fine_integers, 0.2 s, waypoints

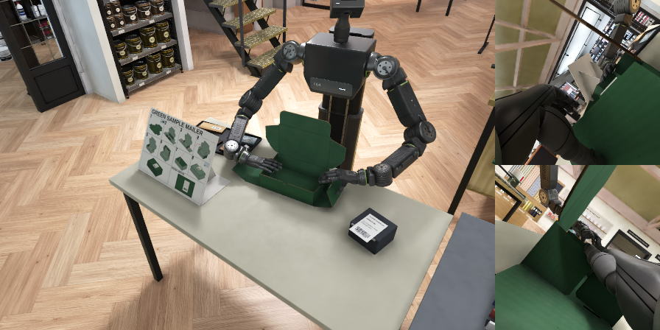R 475 -128 15, -6 60 -80, 5 80 59, 23, tips 38 89 63, 22 121 81, 3 129 85, -15 122 82, -33 104 71. L 515 157 88, 34 -55 -76, -14 77 -62, 76, tips 14 7 104, 17 -81 105, 3 -81 105, -10 -82 102, -23 -82 89. Base. Camera 1547 429 1023, -67 -42 -62, -50 87 -5
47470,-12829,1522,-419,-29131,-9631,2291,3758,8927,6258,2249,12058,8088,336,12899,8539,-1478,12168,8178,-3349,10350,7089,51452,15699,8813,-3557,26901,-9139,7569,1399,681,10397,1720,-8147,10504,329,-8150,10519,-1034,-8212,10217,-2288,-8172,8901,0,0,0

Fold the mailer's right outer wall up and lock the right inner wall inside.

47305,-12844,347,-567,-28925,-9465,2613,4157,8648,6594,2204,12043,8115,410,12874,8600,-1474,12165,8184,-3561,9911,7538,51231,12271,11019,-2337,27492,-8697,5971,1799,-319,10597,1715,-8152,10501,330,-8188,10610,-1037,-8194,10219,-2299,-8220,8879,-8,30,2
